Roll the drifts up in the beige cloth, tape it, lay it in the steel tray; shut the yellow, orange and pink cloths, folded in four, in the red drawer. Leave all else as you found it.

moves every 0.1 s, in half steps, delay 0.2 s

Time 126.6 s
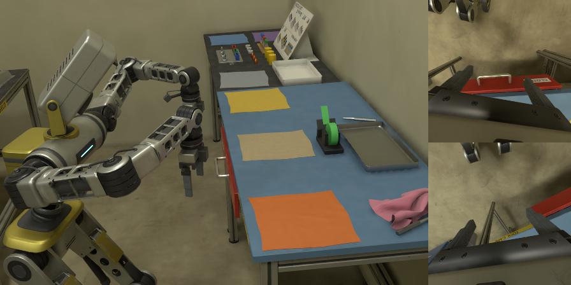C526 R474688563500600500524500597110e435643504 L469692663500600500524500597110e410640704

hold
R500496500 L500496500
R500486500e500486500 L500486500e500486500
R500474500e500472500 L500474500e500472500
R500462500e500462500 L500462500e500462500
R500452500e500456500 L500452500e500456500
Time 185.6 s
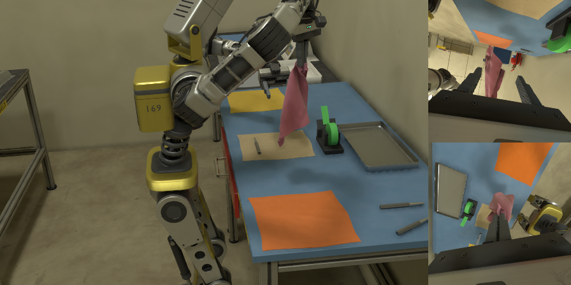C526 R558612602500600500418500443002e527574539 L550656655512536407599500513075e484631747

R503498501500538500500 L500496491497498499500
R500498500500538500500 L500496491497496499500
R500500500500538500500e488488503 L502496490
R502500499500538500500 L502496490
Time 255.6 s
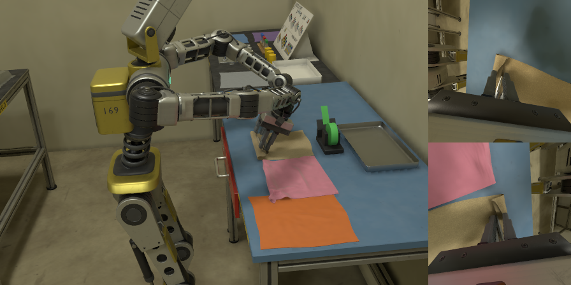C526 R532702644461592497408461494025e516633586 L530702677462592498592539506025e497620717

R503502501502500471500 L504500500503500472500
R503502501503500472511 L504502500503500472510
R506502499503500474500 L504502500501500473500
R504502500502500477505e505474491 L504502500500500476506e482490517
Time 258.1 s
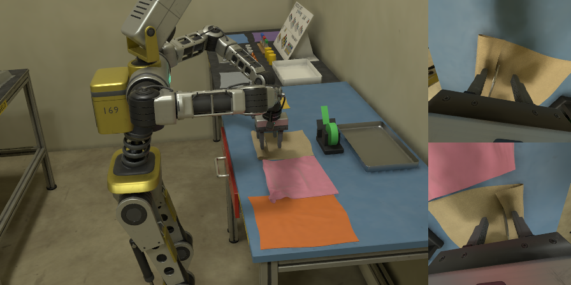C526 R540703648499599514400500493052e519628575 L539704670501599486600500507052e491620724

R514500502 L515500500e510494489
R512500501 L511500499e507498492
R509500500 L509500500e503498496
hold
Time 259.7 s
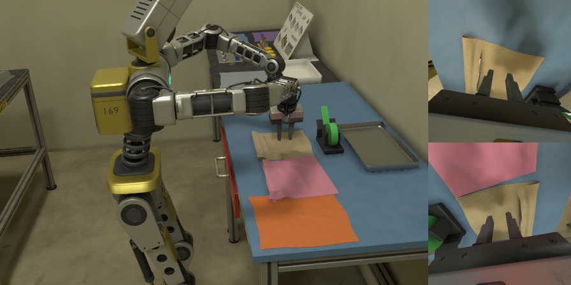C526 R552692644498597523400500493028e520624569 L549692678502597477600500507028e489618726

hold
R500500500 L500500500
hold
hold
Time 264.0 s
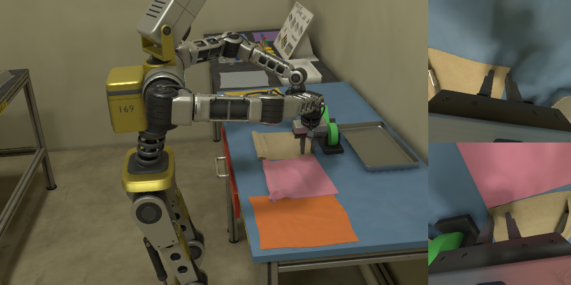C526 R571706641499598521400500493026e531634574 L571706683501598482600500507025e508625719

hold
R497502499500500500492 L496502502500500500493
R496502500500500500490 L494502501500500500490
R495502498498500501494 L494502501500500500494
R493502499498500501492 L494502501500500500493
R493502499500500500500 L494502501
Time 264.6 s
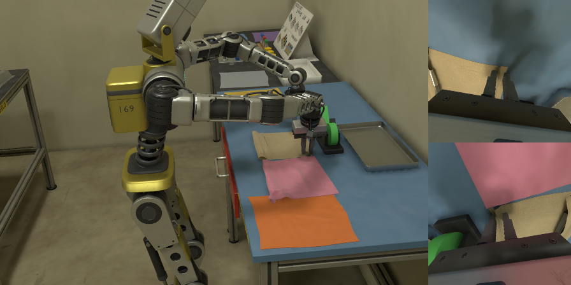C526 R571706641499598521400500493016e531634573 L570706683502598482600500507015e508625719

R495502498e502492495 L493502499501500502495
R495502498 L493502499
R493502499 L494502501
hold
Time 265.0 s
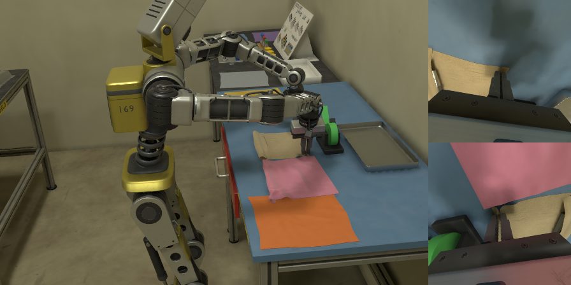C526 R570706641499598521400501493007e531633572 L568706682501598483600500507002e507625720

hold
L500502500
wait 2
R496492500 L496492500
R491482500 L491480500
R487468500 L484468499501500497500
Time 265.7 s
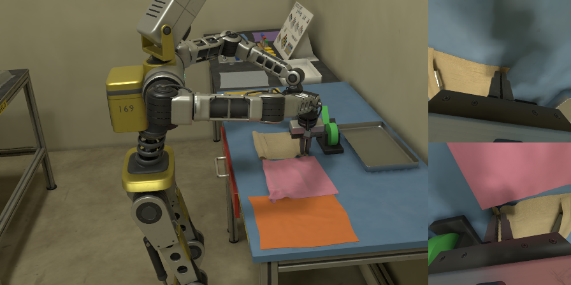C526 R569706641499598521400500493007e531632571 L568706683501598483600500507002e507624721

R481462498499500498500 L479462499
R477462498500500496500 L478462499500500496500
R477466498502500495500 L477462498499500494500
R475466498500500496500 L474464497499500494500
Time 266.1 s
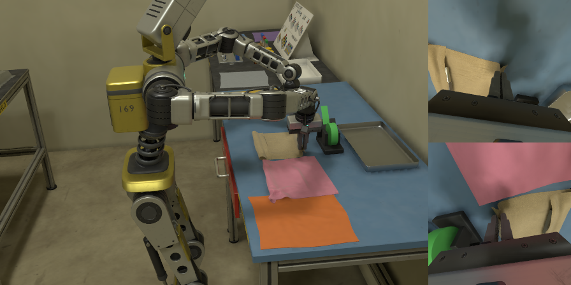C526 R565700641500598521400501493007e532627567 L564700682502599483600499507002e503620725

R475466498499500494500 L472464497500500496500
R475466498499500494500e500464485 L473464499500500496500e475474518
R473468499500500496500 L472466497500500496500e472476520
R471470498500500496500 L468470497500500496500
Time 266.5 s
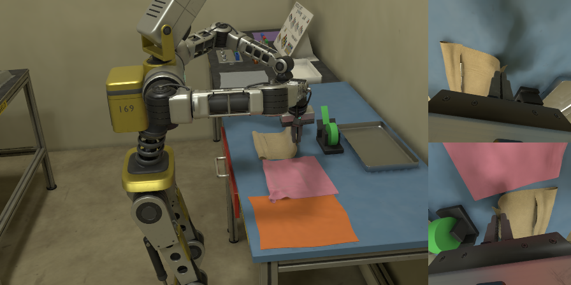C526 R560692640504598521400506493007e532621563 L558692682507598483600494507002e497615730

R467474500500500496500 L466472498500500496500
R466476498500500496500 L464474499500500496500
R466476498500500496500 L464474499500500496500
R471476498502500495500 L466476498500500496500
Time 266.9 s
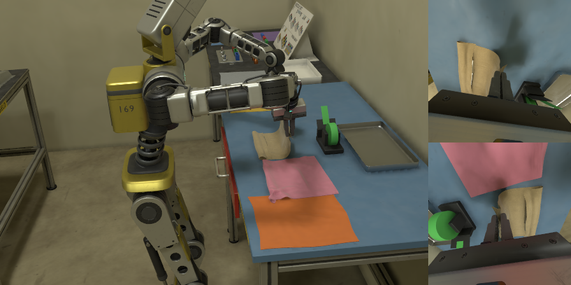C526 R553686640508597521401510493007e532615560 L551685681511598483599490507002e490613735

R473480499500500496500 L471478500500500496500
R479484499 L478484499501500497500
R485488500499498498500 L484490499
R491494500 L493496499
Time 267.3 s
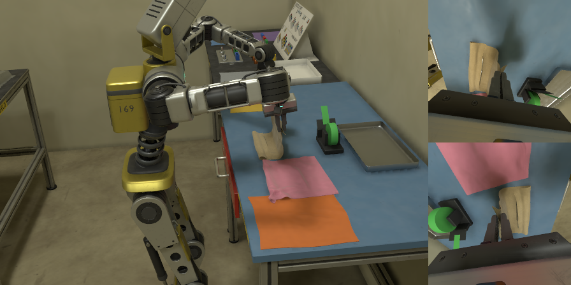C526 R547681640512597521401514493007e531611558 L545680681514598483599487507002e484612738

R497498499500500500500
L500500500499500498500
hold
hold
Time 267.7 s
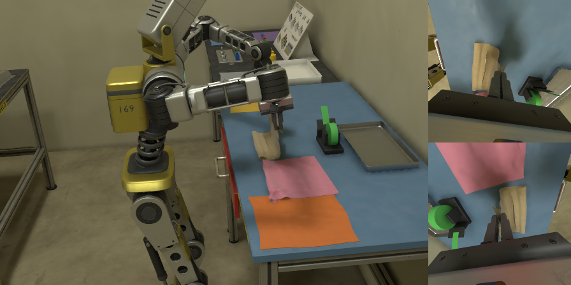C526 R546680640512597522401514493007e531610558 L543679681514598484599487507002e483612738

hold
hold
R503502501 L504500500 B498500500
R510502502 L510500502 B496500500
R514500502 L514498502 B493500500
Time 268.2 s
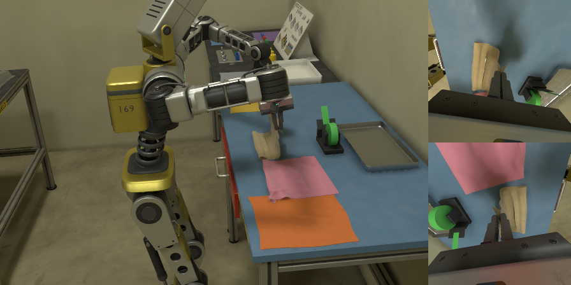C526 R546680640512597521401514493007e531611558 L543679681515597483599486507002e483612738

R518498500 L518498500 B491500500
R522500501 L522500501 B489500500
R525500502 L525500502 B487500500
R528500503e501500506 L528500503e518492487 B485500500
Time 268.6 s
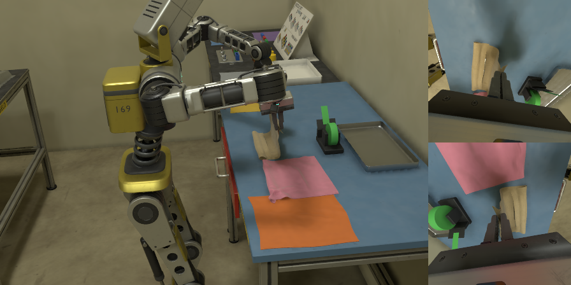C526 R546680640512597521401514493007e529611558 L543679681515597484599486507002e482612737

R529500502e500502504 L529500502 B485500499
R529498502e500502504 L529498502 B485500499
R529500502 L529500502 B485500500
R528500503 L528500503 B486500500
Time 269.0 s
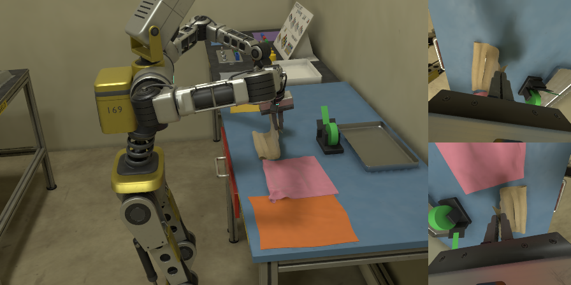C526 R546680639512597522401514493007e521612559 L543679681515597483599486507002e480611734

R523500502 L525500502 B488500500
R522500501 L522500501 B489500500
R518500500 L518500500 B491500500
R512500501 L512500501 B494500500
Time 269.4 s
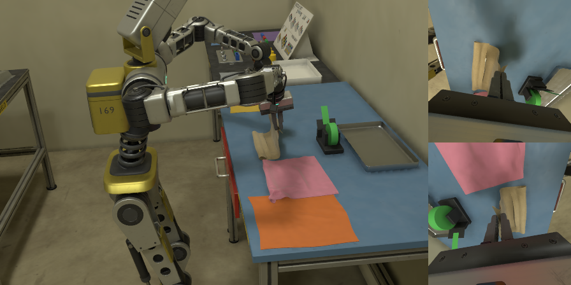C526 R546680639512597521401514493007e516614561 L543679681515597483599486507002e477611731

R507500501 L507500501 B497500500
hold
hold
hold
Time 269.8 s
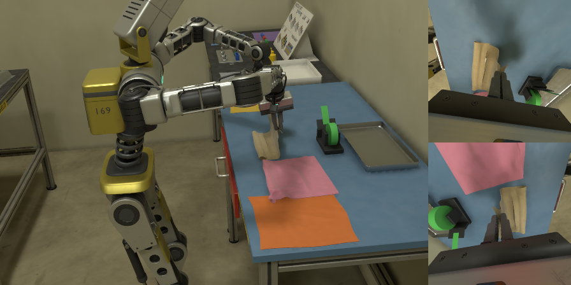C526 R546680639512597521401514493007e514614561 L543679681515597483599486507002e477611730

hold
hold
R491498500499500498500 L489498501499500498500
R479496499500500496500 L478496499500500496500
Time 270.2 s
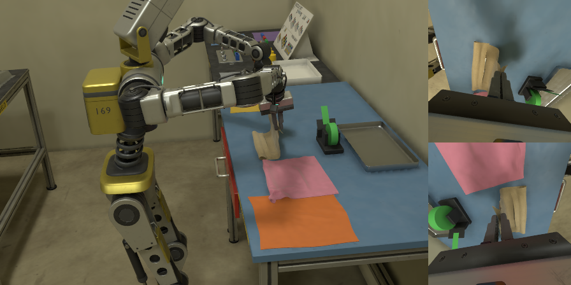C526 R546680639512597521401514493007e514614561 L543679681515597483599486507002e477611730

R469492499502500495500 L466492498502500495500
R462490498502500495500 L460492499502500495500
R460492499499500494500 L458492500501500493500
R460494499499500494500 L458492500499500494500
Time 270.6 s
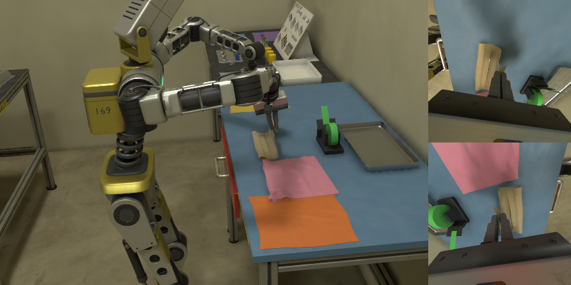C526 R539679639516596522402518493007e514612558 L537678681519597484598482507002e471611734

R462502498501500493500 L459502497499500494500
R463512497501500493500e497488495 L461512496501500493500
R464518499501500493500e498490501 L462518498501500493500
R462516500501500493500 L462518500500500491500
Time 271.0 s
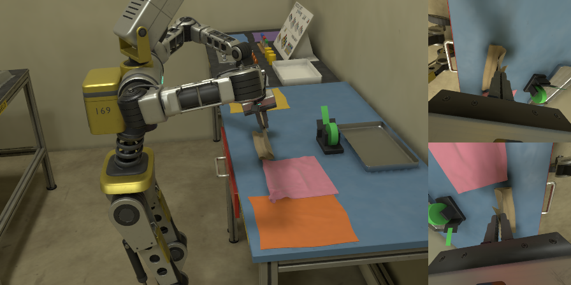C526 R532679639520595522403522493007e514610557 L529678680523596484597478507002e465612737

R462516500500500491500 L460518499500500491500
R463518497498500492500 L459520497501500493500
R466522498498500492500 L464522499501500493500
R469524499500500491500 L467526500500500491500
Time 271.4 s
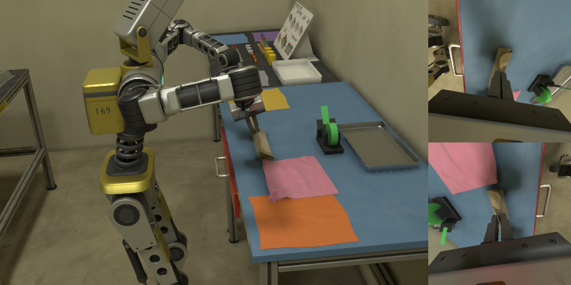C526 R524682639526594523404529493007e513608557 L520681680529594485596471507002e458615741

R469526499500500491500 L469528499500500491500
R471528498500500491500 L471530498500500491500
R473530499502500490500 L472532497500502491500
R475532498502500490500 L473534499502502490500
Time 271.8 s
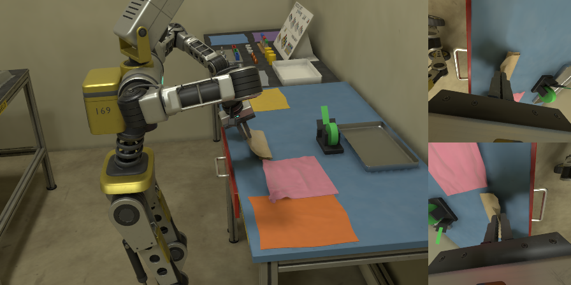C526 R517688638532592523406535494007e514609560 L513687680535592485594465507002e452619743

R478534499500500491500 L476536500501500488500
R482536500500500491500 L480536500499498489500
R487534500500498491500e500518524 L484534499500500491500
R489530501500500491500 L488532499501500493500
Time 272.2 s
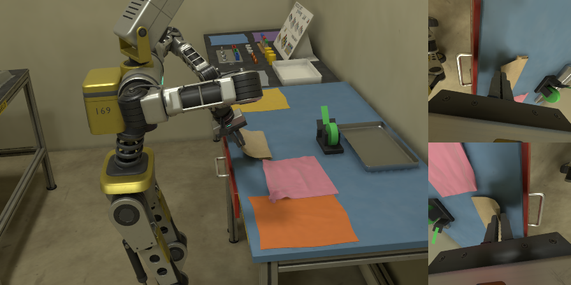C526 R512695638539589524409541494007e514614564 L508695679542589486591458506002e447622744

R491524500499500494500 L491526500501500493500
R494518501500500496500 L494520501
R497510499 L496510500
hold
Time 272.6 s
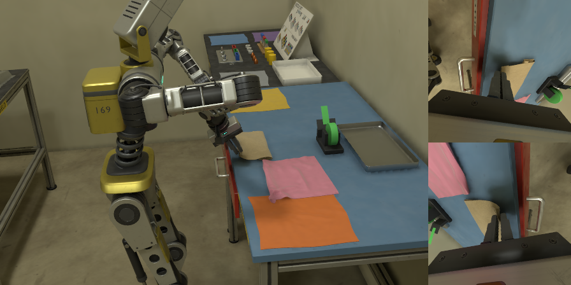C526 R510701638544587524412546494007e514618568 L506701679547587486588453506002e447625744

hold
hold
hold
R500504500499500507500 L501504502499500507500
R498508501499500516497 L501508502498500514510
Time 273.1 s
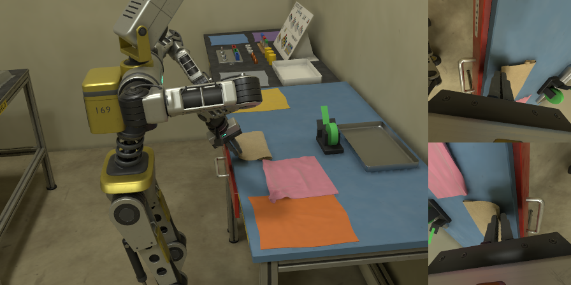C526 R510702638544586524412547494007e514619569 L505702679547587486588453506002e447625744

R498510501498500523500 L500510500499500522506
R499510498497500528517 L497510499499500527512
R502506499498500529500 L500506500498500529500
R503502501499500531518 L503502501497500532515
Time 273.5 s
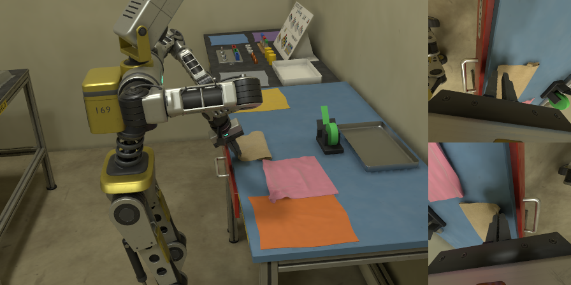C526 R510703638533592523407535493003e515619566 L505703679536592486593465507010e451624743

R503502501499500531500 L503502501499500531500
R503504501498500529511 L503504501498500529512
R500504500499500527500 L502506499497500528500
R497506499499500522500 L499506498498500523500
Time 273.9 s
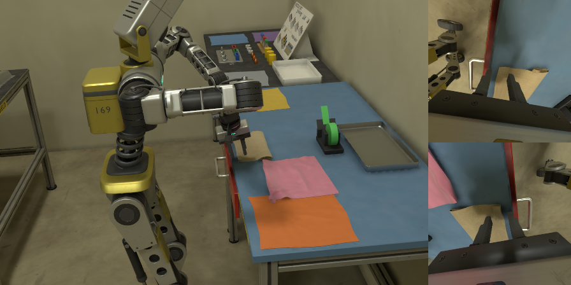C526 R510704638511597522401513493046e515620562 L505704680514598484599487507046e459622741

R489506501500500513500 L488506499
R481506498 L479506499
R477504498e501494506 L475504498
R477504498 L477502498500500500500
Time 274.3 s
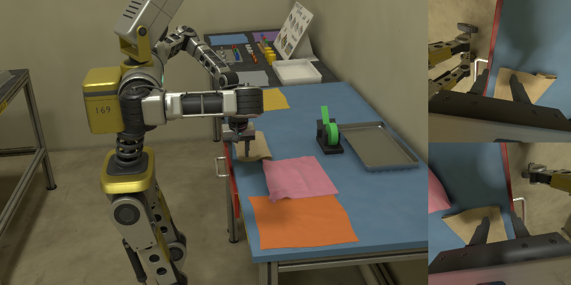C526 R509705638498598521400499493046e515623560 L504705679501599483600500507046e462622740

R478502499 L478502499
R475500498 L476502500
R475500498 L475500498
R478500499 L477500498
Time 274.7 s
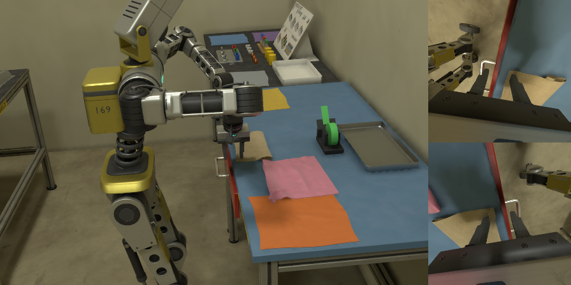C526 R504706638498598521400500493046e515622561 L499706679502599483600500507046e458622741

R479500499 L479500499
R481500498 L480500500
R484500499 L484500499e486508504
R488500499 L488500499e488510503
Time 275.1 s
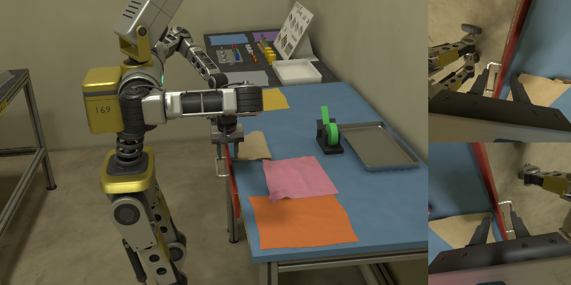C526 R499706637498598521400500493046e515622562 L494706679502598483600500507046e455623742

Le494508501
hold
hold
hold
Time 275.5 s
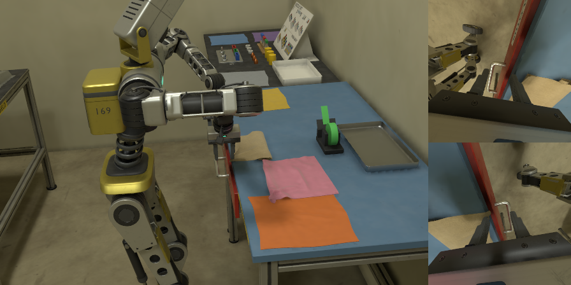C526 R497706637498598521400500493046e515622562 L492706678502598483600500507046e454624743

hold
R501484502500500500503 L503484501
R505466502500500500507 L505466502500500500506
R513452500e498466492 L513452500498500501500
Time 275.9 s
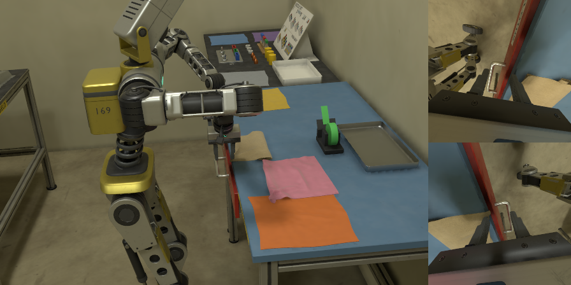C526 R497706637498598521400500493046e515622562 L492706678502599483600500507046e454624743

R524450500500500500507e499464483 L524448500498500501513
R536454501503500501500e498476481 L541454503496500500500
R547460500504500500507e498486477 L551460505493500499507
R552464502504500500500e498490477 L555464505491500500500
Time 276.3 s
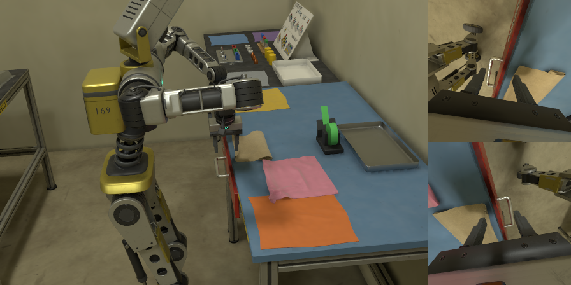C526 R500697637498598521400500493060e515616560 L495697679501598482600500507059e452622743

R550466503504500500503e498490481 L555466505491500500504
R540472501504500500500 L546472505493500499500
R529480500 L532478503
R515490500 L516488501
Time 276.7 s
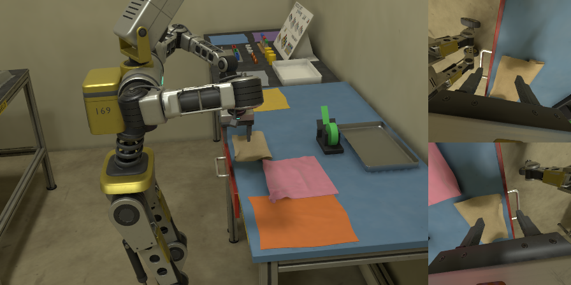C526 R510689638498597524400500493070e514614556 L507689680502597476600500507070e456619742

R505496502
hold
hold
R499512507497500499495 L499512494502500499494
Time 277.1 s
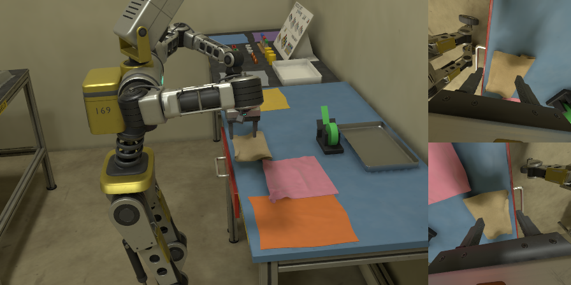C526 R514686638498597525400500493070e514613554 L511686680502597475600500507070e457618741

R496524515496500500485 L499524487504500500484
R494534520491500500500 L497536484510500502500
R494540525488500499490 L497542479512500501490
R493544528488500499500 L498544477512500501500
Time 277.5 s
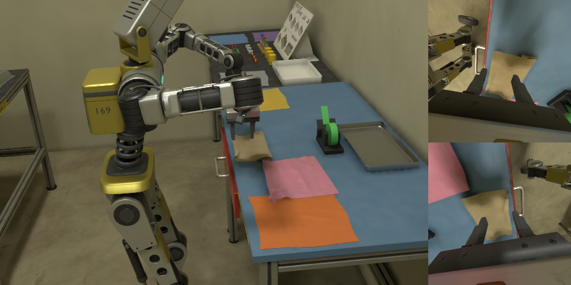C526 R513689640498597523400500493055e514615560 L511689679502597477600500507054e461619740

R495544527488500499495 L496544478511500499496
R494546520491500500500 L496546482509500500500e535506481
R496546515493500499500e495520537 L499546487506500499500e533506480
R499540507e496516524 L501538493504500500500e520510491
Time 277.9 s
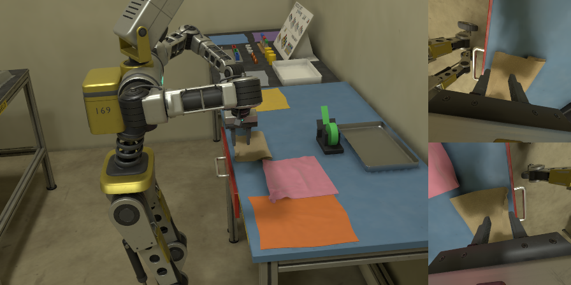C526 R512698646499599514400500493040e514621571 L510699674501599486600500507040e470621736

R500528504 L499530498e511512495
R500516500
L500504500
hold
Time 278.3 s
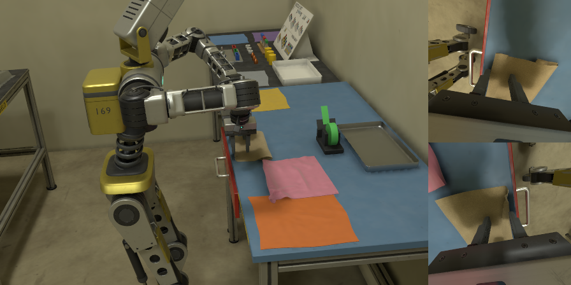C526 R512706647499599512400500493040e514623574 L510706673501599488600500507040e473623734

hold
R496500500 L496500500
R488500499 L489500501
R484500499 L484500499
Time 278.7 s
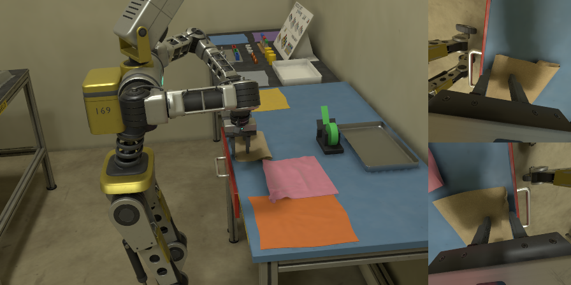C526 R512706647499599512400500493040e514623574 L510706673501599488600500507040e473623734

R481500498 L481500498
R479500499 L479500499
R479500499 L479500499
R479500499 L479500499
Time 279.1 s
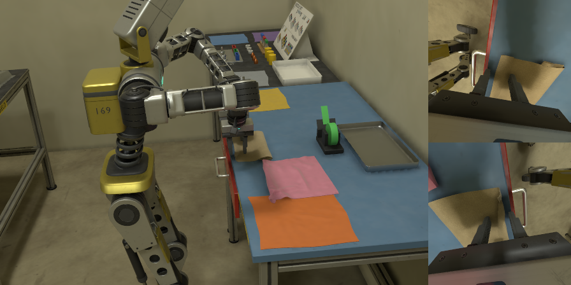C526 R509706647499599512400500493040e514623574 L507706672501599488600500507040e471623735

R481500498 L479500499
R479500499 L479502499
R479500499 L479502499
R479500499 L479500499
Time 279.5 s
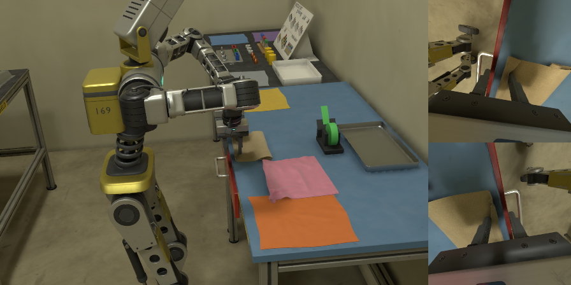C526 R504706646499599512400500493040e514623574 L502706672501599488600500507040e469623736

R480500500 L479500499
R480500500 L480500500
R484500499 L483500501
R488500499 L487500500
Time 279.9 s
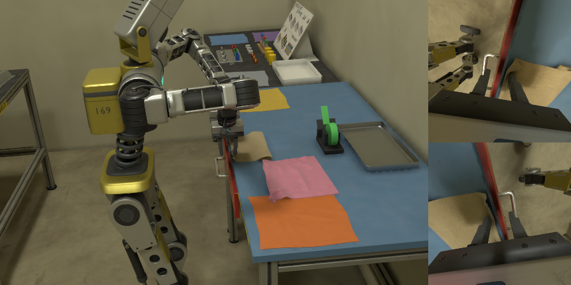C526 R500706646499599512400500493040e513622575 L498706672501599488600500507040e467624738

R490502498 L490500498
hold
R498500501
hold
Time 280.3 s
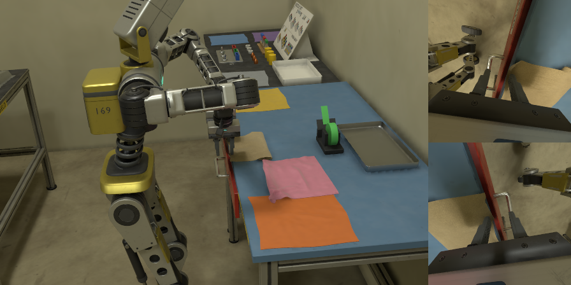C526 R497706646499599512400500493040e513622575 L495706672501599488600500507040e466624738

hold
hold
R496500500 L496502500
R490500498 L491502500
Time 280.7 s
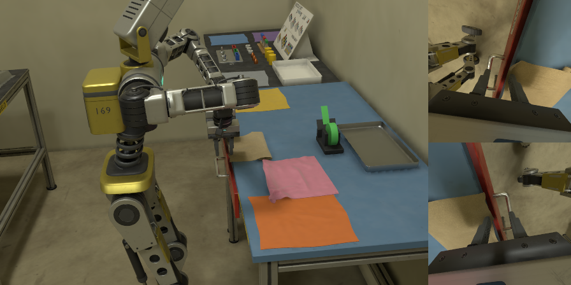C526 R497706646499599512400500493040e513622576 L495706672501599488600500507040e466624738

R486500498e499492503 L484500499
R482500500 L482500500e495496503
R480500500 L482500500
R482502500 L481502498
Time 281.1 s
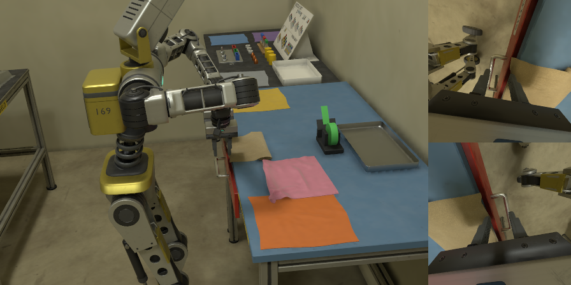C526 R494706646499599512400500493040e513621576 L492707672501599488600500507040e464624739

R486504498 L484504499
R488500499 L489500501
L496500500
hold
